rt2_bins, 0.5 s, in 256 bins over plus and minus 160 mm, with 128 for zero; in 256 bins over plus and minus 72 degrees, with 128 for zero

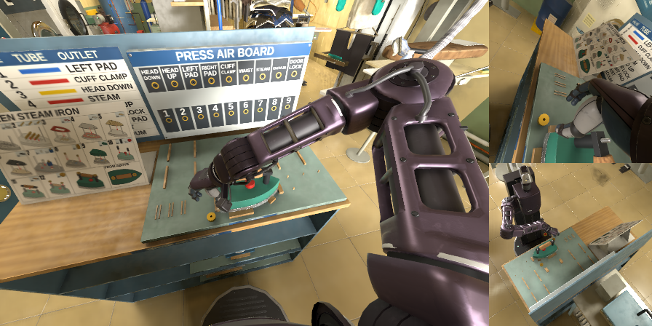R 369 66 129, 0 -1 -100, 41 91 0, 45, tips 12 10 104, 19 68 106, 5 67 105, -8 34 55, -18 33 50. Base. Head -6 47. Camera 130 -10 520, 68 -7 -73, -10 -99 0

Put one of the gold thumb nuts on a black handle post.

0 126 130 79 128 128 128 113 128 128 128 128 128 128 128 128 128 128 128 128 128 128 128 128 128 128 128 128
